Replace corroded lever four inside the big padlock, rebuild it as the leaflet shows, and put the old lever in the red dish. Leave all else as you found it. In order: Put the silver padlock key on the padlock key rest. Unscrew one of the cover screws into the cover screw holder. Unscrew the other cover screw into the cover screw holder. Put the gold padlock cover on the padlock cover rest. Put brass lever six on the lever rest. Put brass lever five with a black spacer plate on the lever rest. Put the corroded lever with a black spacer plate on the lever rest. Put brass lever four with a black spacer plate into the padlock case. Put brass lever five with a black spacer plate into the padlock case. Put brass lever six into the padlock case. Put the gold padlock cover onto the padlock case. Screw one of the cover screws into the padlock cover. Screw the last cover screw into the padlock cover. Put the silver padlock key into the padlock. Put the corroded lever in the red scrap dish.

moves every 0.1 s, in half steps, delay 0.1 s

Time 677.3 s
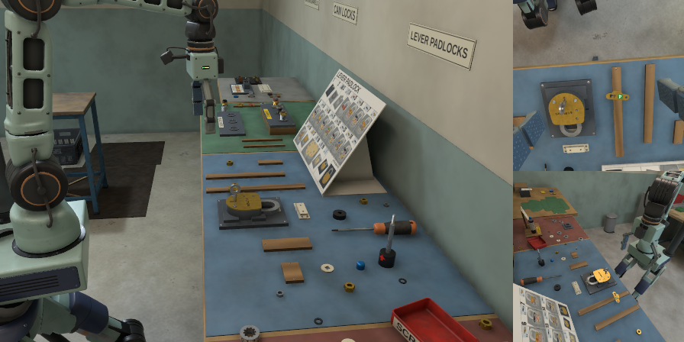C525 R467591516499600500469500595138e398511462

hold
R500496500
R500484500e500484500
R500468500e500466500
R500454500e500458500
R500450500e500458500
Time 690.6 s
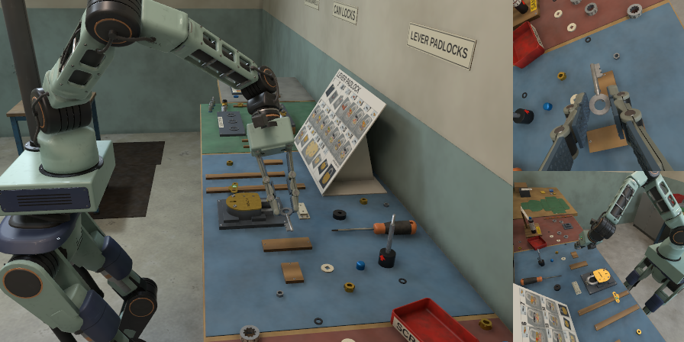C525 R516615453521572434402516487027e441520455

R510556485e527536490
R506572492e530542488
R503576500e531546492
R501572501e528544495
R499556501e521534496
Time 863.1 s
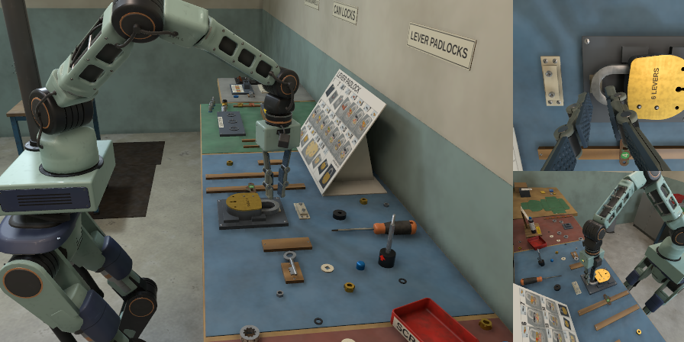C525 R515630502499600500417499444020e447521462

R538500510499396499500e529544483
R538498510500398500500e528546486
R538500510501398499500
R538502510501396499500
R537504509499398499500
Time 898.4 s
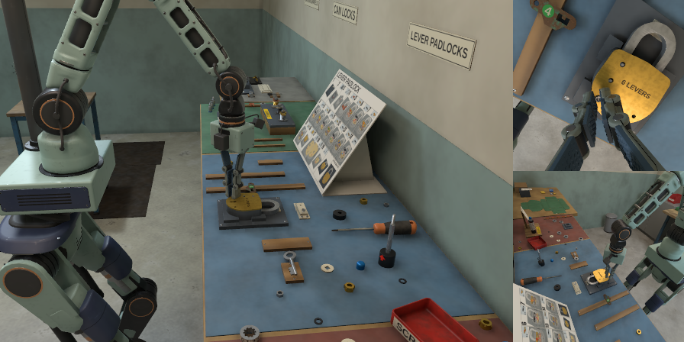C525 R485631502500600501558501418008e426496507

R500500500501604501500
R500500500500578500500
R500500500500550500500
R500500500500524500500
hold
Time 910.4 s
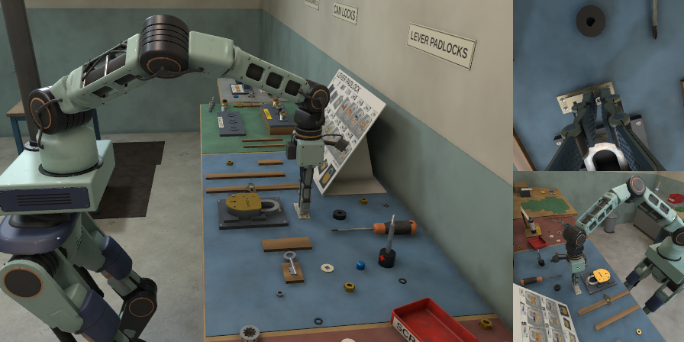C525 R531637497500600500510500401008e457535462

R500496500
hold
hold
hold
R499502501
R499504501
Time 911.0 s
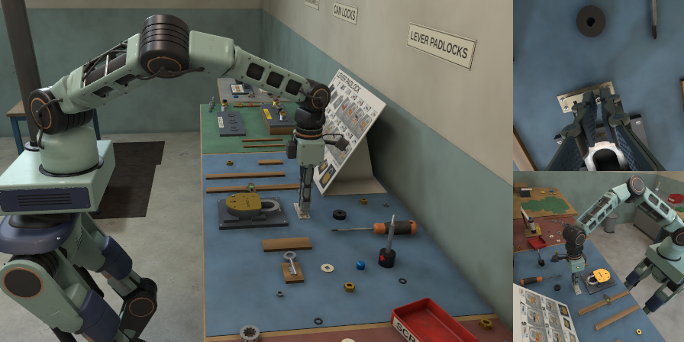C525 R531637497500600500510501401008e457534462

R499506501
R499506501
R500508500
R500508500
hold
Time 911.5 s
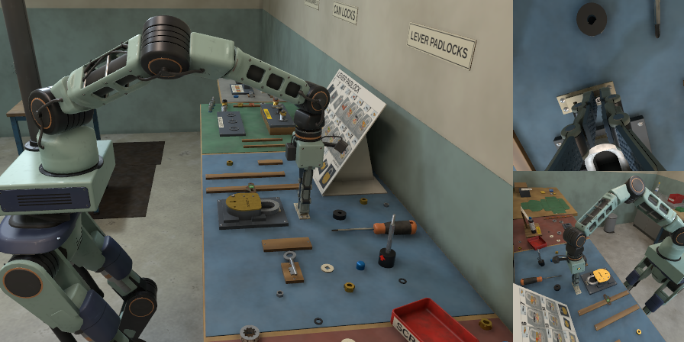C525 R531639497500600500510501401008e457535462

R500502500
hold
hold
R500502500500500500510
hold
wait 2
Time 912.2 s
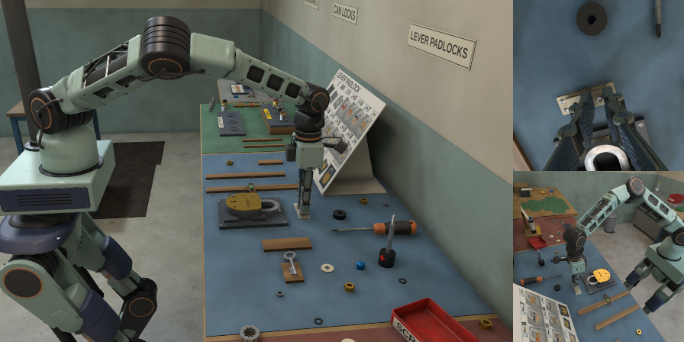C525 R531639497500600500510500401018e457535462

hold
hold
hold
hold
hold
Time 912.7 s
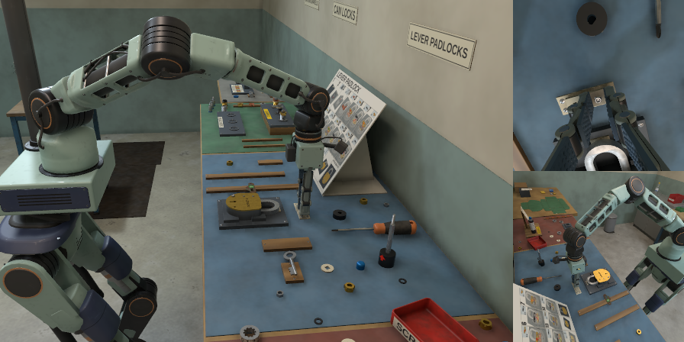C525 R531639497500600500510501401018e457535462

hold
R500488500
R500478500
R500478500499498499500
R500484500499496499500
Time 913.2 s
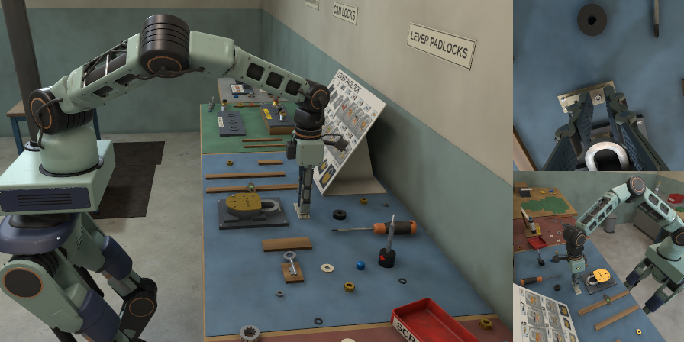C525 R531636497500600500510500401018e456533462

R500492500500496500500
hold
hold
hold
R500512500
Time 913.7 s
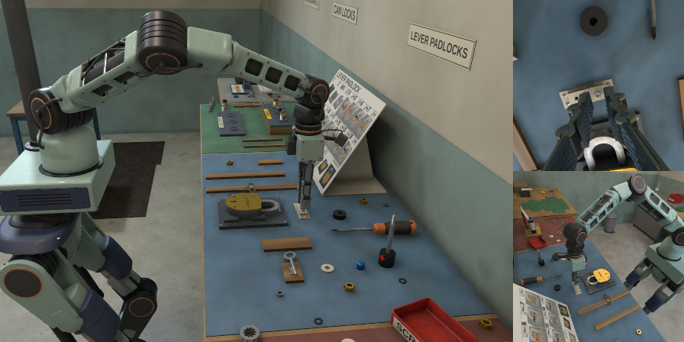C525 R531634497500600500513500401018e456533462

R499522501
R500520503
R500512500
R501506499
hold
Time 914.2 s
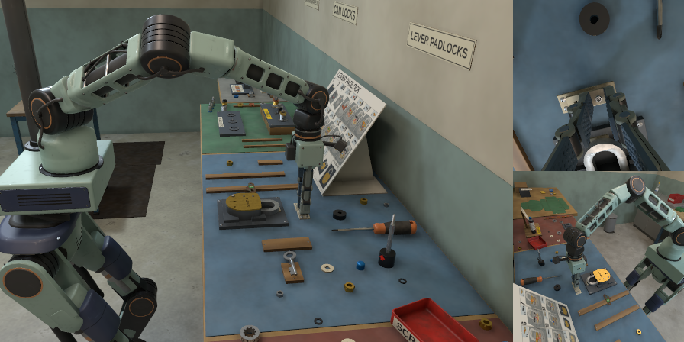C525 R531638498500600500513500401018e457535462

R500500500
hold
R500500500500500500489
R500500500
hold
hold
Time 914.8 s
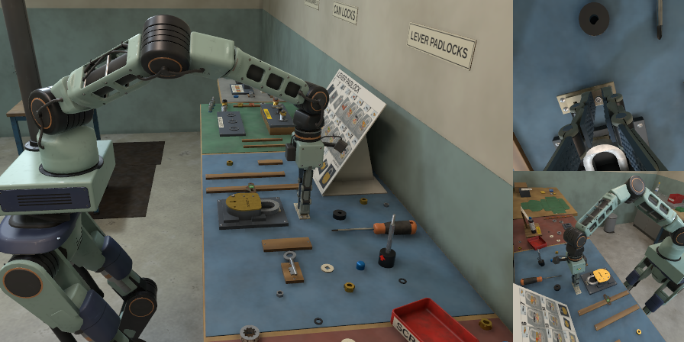C525 R531639498500600500513500401008e457535462

R500498500
R500490500
R500478500
R500462500
R496448499
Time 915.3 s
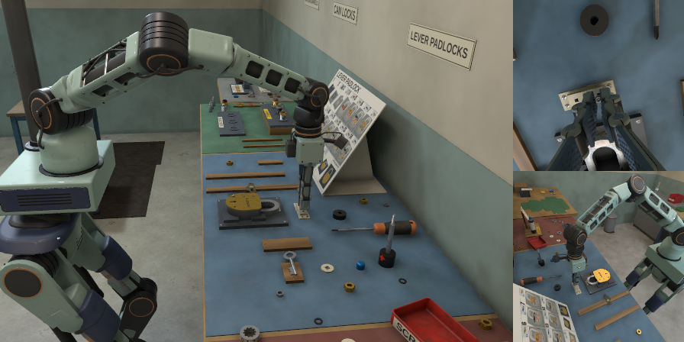C525 R531632497500600500513500401008e456532462

R483446494
R463454485
R442474472e451460470
R423490466e441460462
R411498469
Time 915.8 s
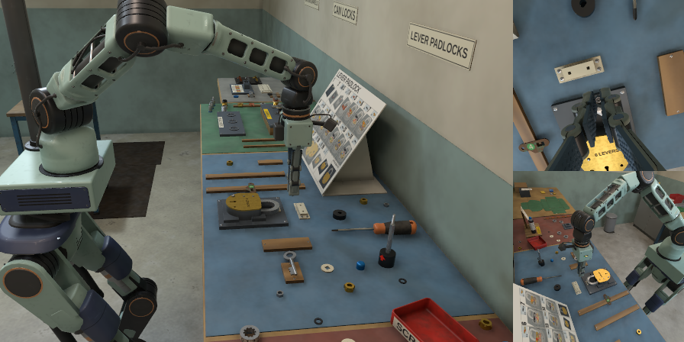C525 R518624492501600500513500401008e444521457

R410500476
R408502486
R407502493
R415502499
R428508503500500503500
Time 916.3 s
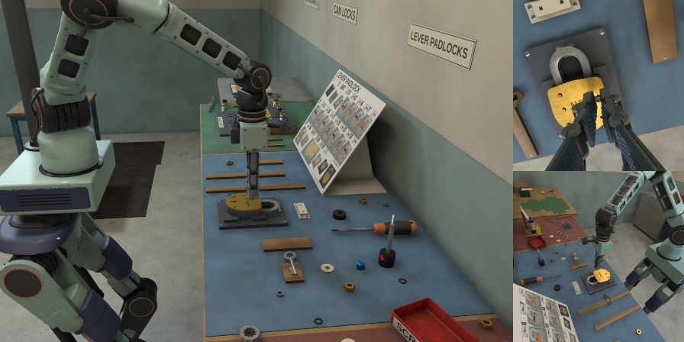C525 R494624489501600500513500401008e426508454

R453520501
R479526501
R493520501
hold
hold
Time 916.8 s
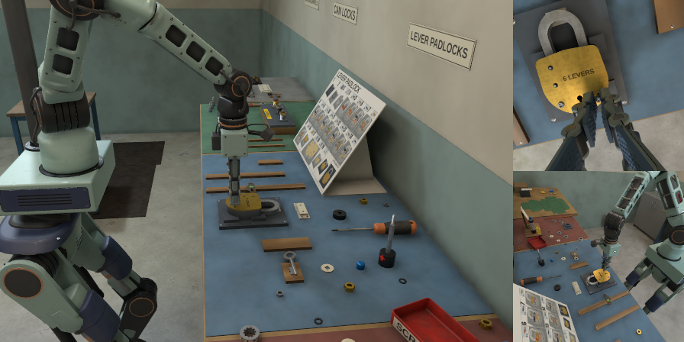C525 R487628489500600500513500401008e424507454

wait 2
R501500499
R501502499
R501506499
R500508500
hold
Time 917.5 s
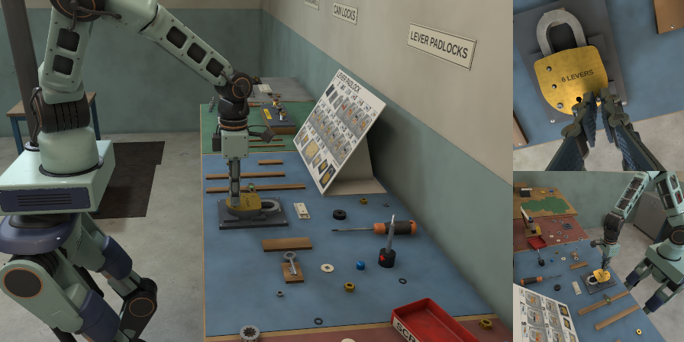C525 R487630489500600500512500401008e425508454

R499502501
R499504501
R500506500
hold
R500502500
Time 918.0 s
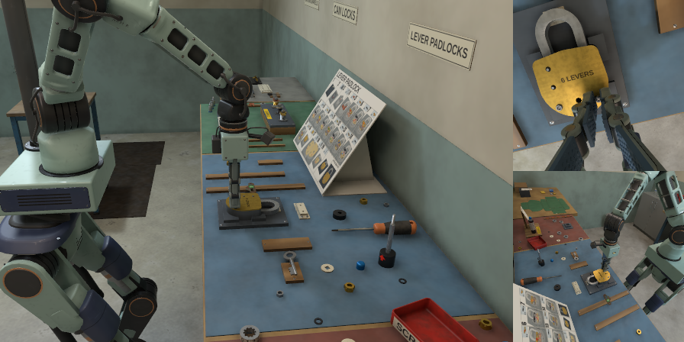C525 R487631489500600500513500401008e425508454

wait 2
R500502500
R500502500500502500500
R500504500500516500500
R500504500500536500500
R500504500500564500500
R500504500500590500500e501482533
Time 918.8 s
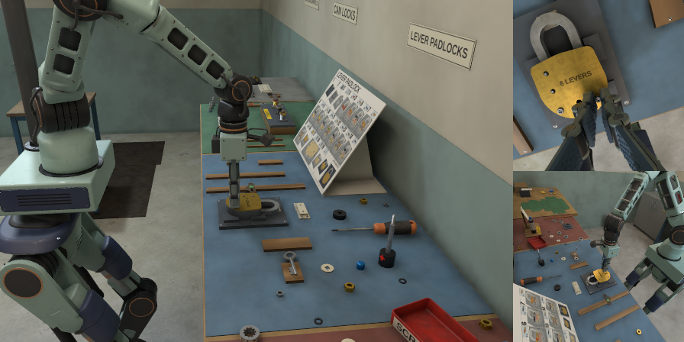C525 R487631489500600500493500400008e425506457

R500504500500602500500
R500504500500606500500
R500504500500604500500
R500504500500604500500
R501502501500604500500
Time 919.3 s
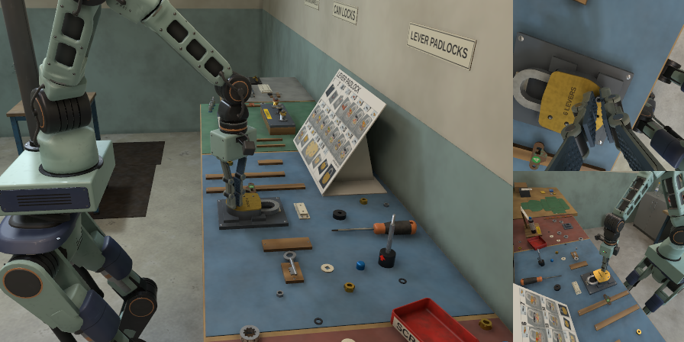C525 R487631489500600500410500456008e425501468

R501502501500606500500
R501502501500604500500
R501502501500604500500
R501502501500604500500
R501502501499604499500e502494525
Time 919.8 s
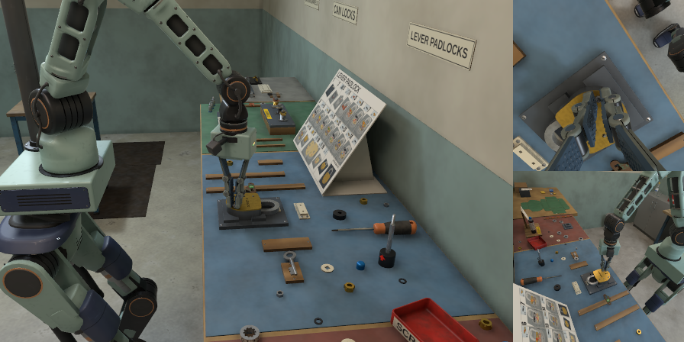C525 R487631489500600500410500543008e426498478

R501502501500604500500
R501502501501602499500
R501502501501602499500
R501502501500604500500
R501502501500604500500
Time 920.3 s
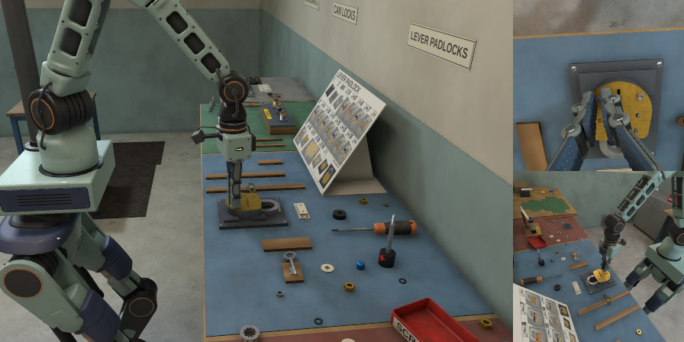C525 R487631489500600500495500600008e426497484

R501502501501604499500
R501502501501604499500
R501502501500604500500
R501502501500602500500
R501502501500602500500
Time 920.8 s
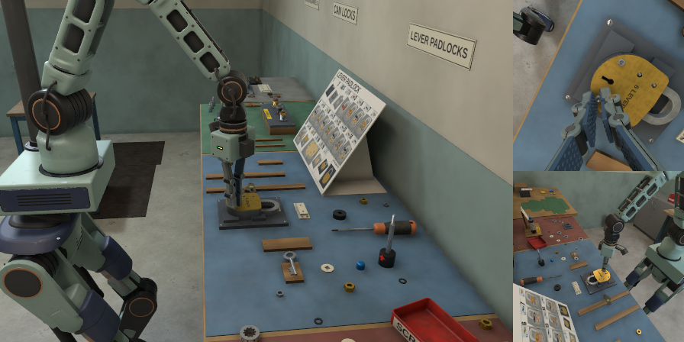C525 R487631489500600500581500559008e427496491

R501502501500604500500
R501502501501602499500
R501502501501602499500
R501502501500604500500
R501502501500604500500e503500517
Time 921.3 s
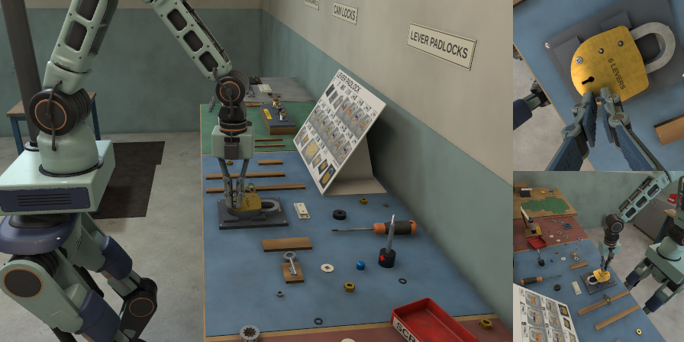C525 R487631489500600500597500474008e427496498

R500502503500602500500
R499502501500602500500
R499502501500602500500
R499502501501602499500
R499502501500598500500
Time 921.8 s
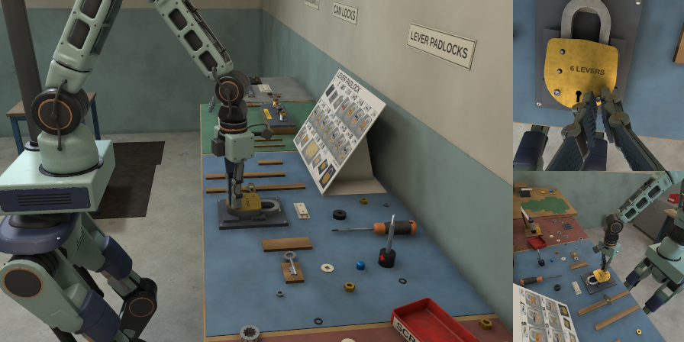C525 R487631489500600500532500405008e428496504

R499504501501574501500
R499504501501550501500e505506528
R499502501500524500500
hold
R500502500500500500500
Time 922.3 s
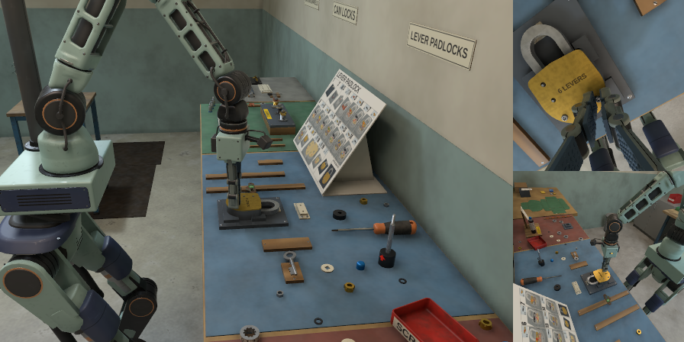C525 R487631489500600500482500402008e428497509

hold
R500502500500500500509
hold
hold
R500502500
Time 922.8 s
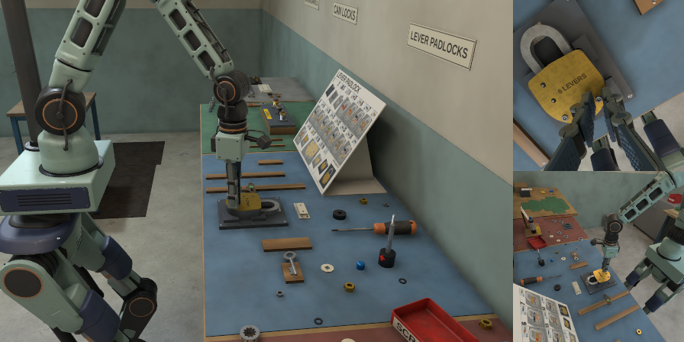C525 R487631489500600500481500402017e429497509

R500500500500496500500
R500500500500482500500e503502511
R500500500500464500500
R500500500499436501500
R500500500500410500500
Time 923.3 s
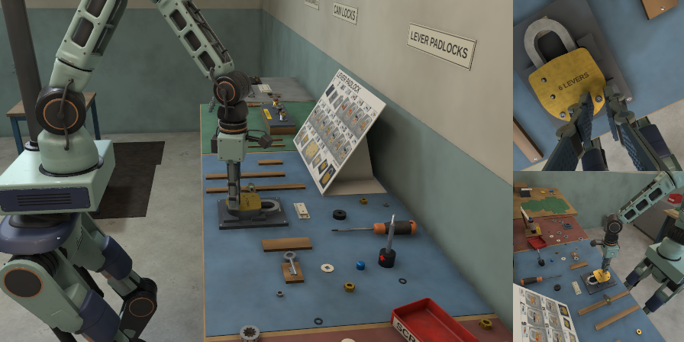C525 R487631489500600500502500400017e429497509

R500500500500398500500
R500498500500398500500
R501498499500398500500
R501500499499398499500
R500500500499396499500
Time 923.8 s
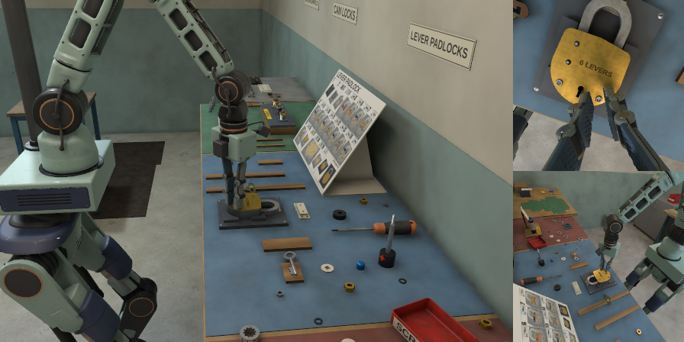C525 R487631489500600500583500444017e428496502

R499500501500398500500
R500500500500398500500
R501500499500396500500
R500500500499396501500
R500500500499396501500
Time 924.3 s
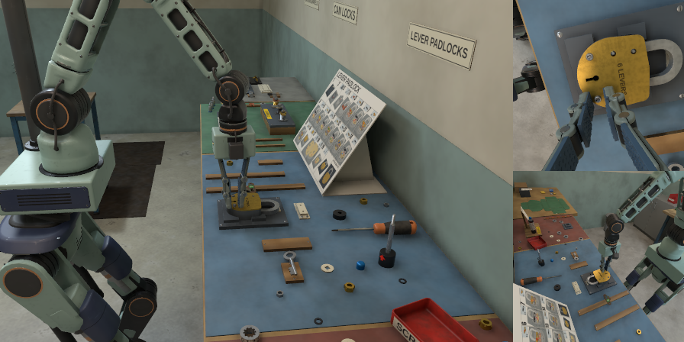C525 R487631489500600500592500538017e427496497

R500500500500398500500
R499500499500398500500
R500500500500396500500
R500500500500396500500
R500500500499396501500
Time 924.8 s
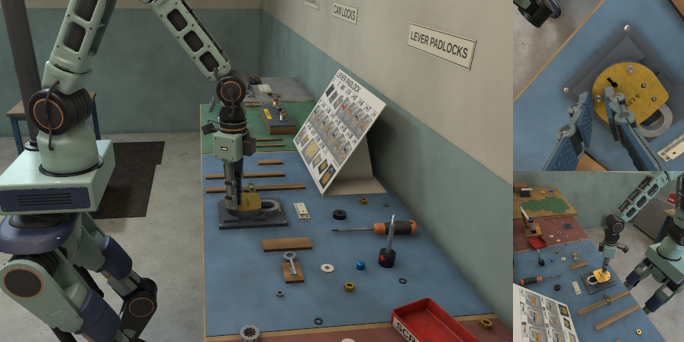C525 R487631489500600500510500600017e427496491

R500500500499396501500
R500500500500398500500e498504469
R499500499500398500500
R499500499500398500500
R501500501499398501500
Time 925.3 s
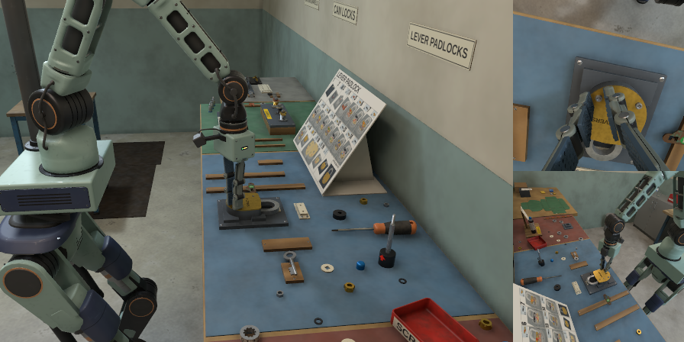C525 R487631489500600500429500570017e426497483

R500500500499396501500
R500500500500396500500
R500500500500398500500
R500500500500398500500
R500500500500398500500
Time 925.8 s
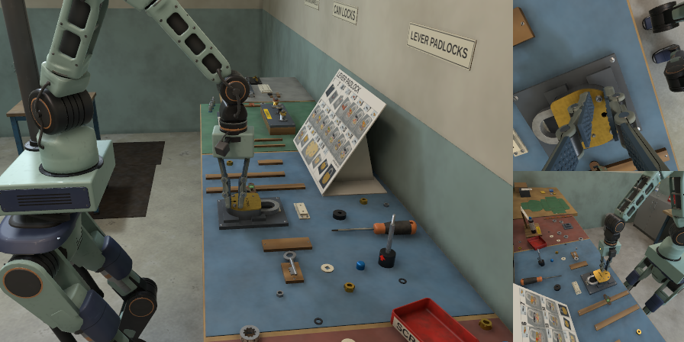C525 R487631489500600500402500480017e426498476

R500502500500398500500
R500502500499396501500e501514460
R500500500499398501500
R500500500500398500500e498520452
R500500500500402500500
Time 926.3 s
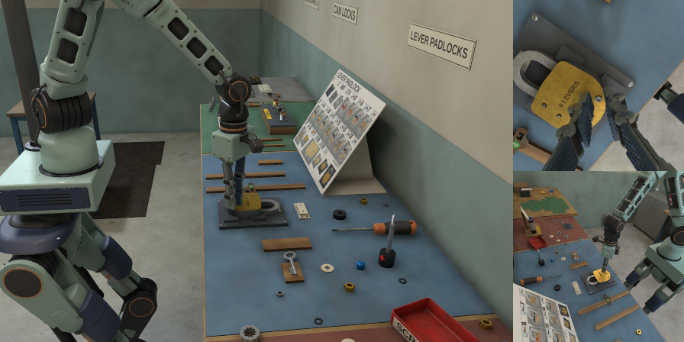C525 R487631489500600499463499407017e425502465

R500500497500424500500
R500500500500452500500
R499500501500476500500
hold
hold
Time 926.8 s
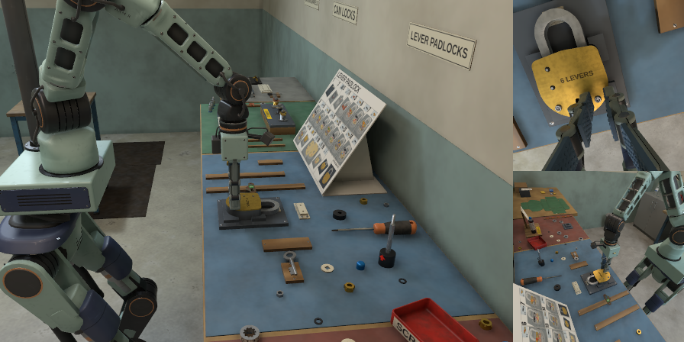C525 R487631489500600500514500401017e425504460

hold
R500500500500502500491
hold
hold
hold
R500500500500508500500
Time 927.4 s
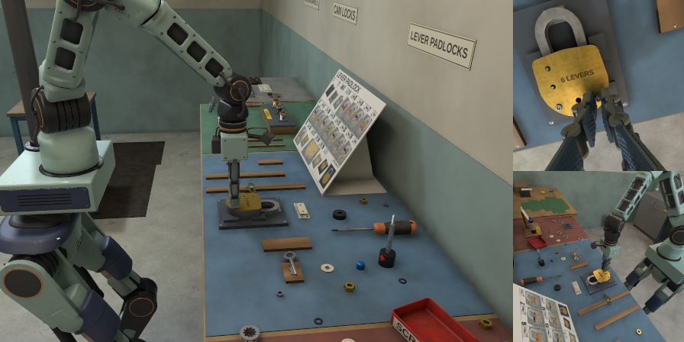C525 R487631489500600500513500401008e425504461

R500500500500524500497
R500500500500550500500
R500500500500580500500
R500500500501596499500
R500500500501602499500
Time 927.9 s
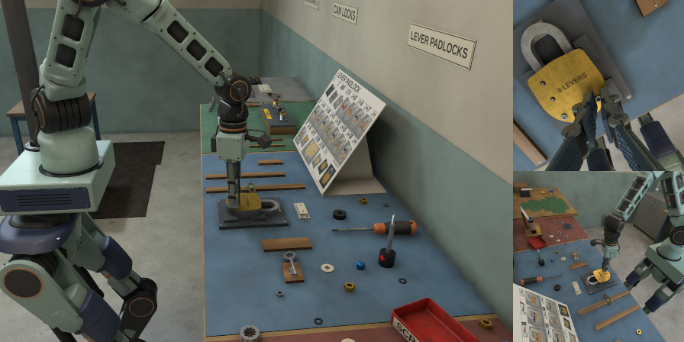C525 R487631489500600500466500406007e425501467

R500500500500602500500
R500500500500604500500
R500500500500604500500
R500500500500602500500
R500500500500602500500
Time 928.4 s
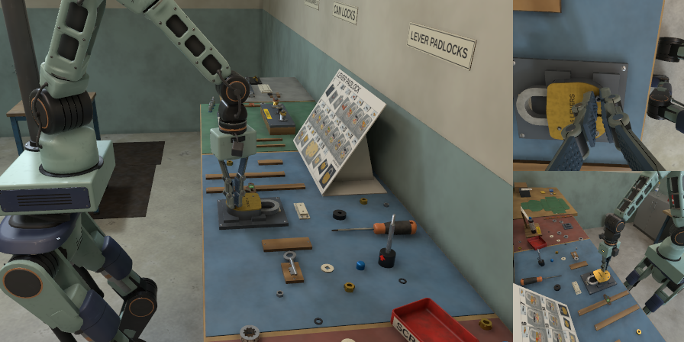C525 R487631489500600500401500485007e426498477

R500500500500604500500
R500500500500602500500
R500500500500602500500
R500500500501604499500
R500500500501604499500
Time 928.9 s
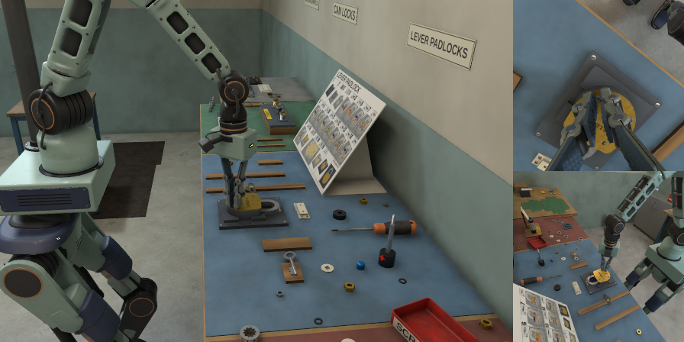C525 R487631489500600500427500568007e426497484

R500500500500602500500
R500500500500602500500
R500500500500602500500
R500500500503602500500
R499500501501602499500
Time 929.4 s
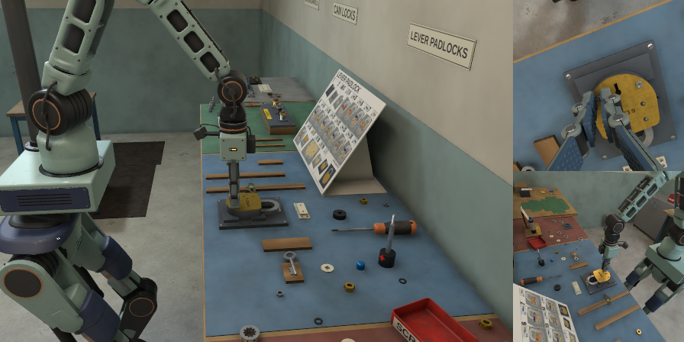C525 R487631489500600500516500599007e427496491

R499500501500602500500e501498516
R499500501500602500500
R500500500500602500500
R500500500500602500500
R500500500503602500500
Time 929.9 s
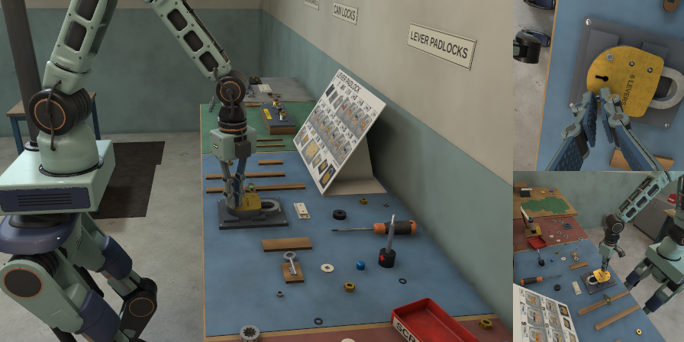C525 R487631489500600499591500542007e427496497

R500500500501604499500
R500500500500604500500
R500500500500602500500
R500500500500604500500
R500500500500602500500
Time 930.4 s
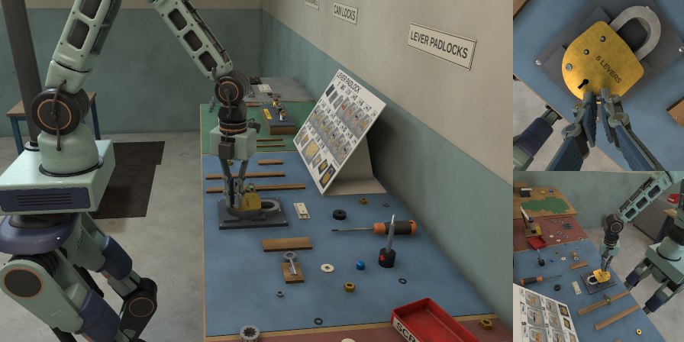C525 R487631489500600500585500447007e428496503

R500500500500602500500
R500500500500602500500
R500500500500604500500
R500500500500588500500
R500500500500562500500
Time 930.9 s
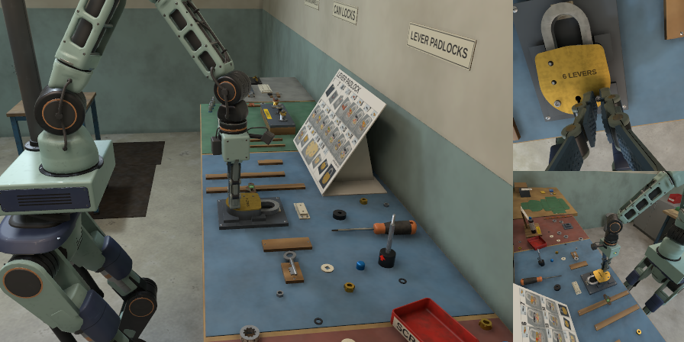C525 R487631489500600500505500400007e429498510

R500500500500536500500e503504520
hold
R500500500500502500500
hold
hold
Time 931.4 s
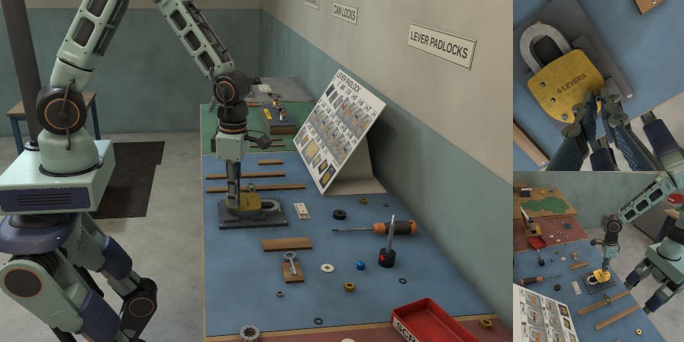C525 R487631489500600500482500402007e429498512

R500500500500500500509
hold
hold
hold
R500500500500490500500
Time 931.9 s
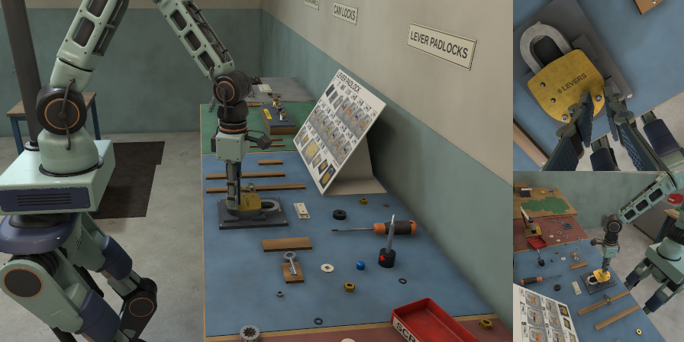C525 R487631489500600500482500402017e429498512

R500498500500474500500
R500498500500450500500
R500500500500422500500
R500500500500404500500
R500498500500398500500
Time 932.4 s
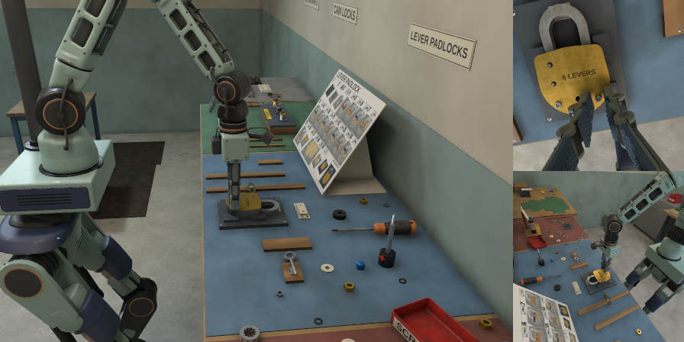C525 R487631489500600500537500407017e429497508

R500498500499396499500
R500500500499398499500
R500500500500398500500
R500500500500396500500
R500500500500398500500
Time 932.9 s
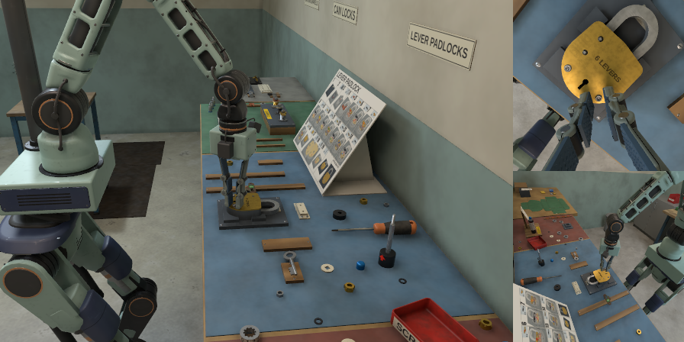C525 R487630489500600500598500481017e427496502

R500500500499398501500
R500500500499398501500
R500500500500398500500
R500500500500398500500
R500500500500396500500
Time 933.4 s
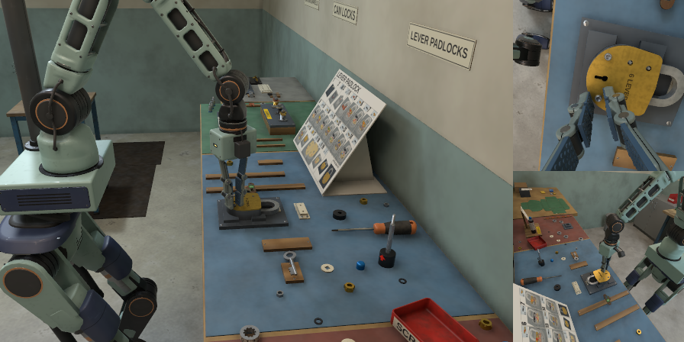C525 R487630489500600500570500571017e427496496

R500500500500398500500
R500500500500398500500
R500500500499398501500
R500500500499398501500e499502470
R500500500500396500500
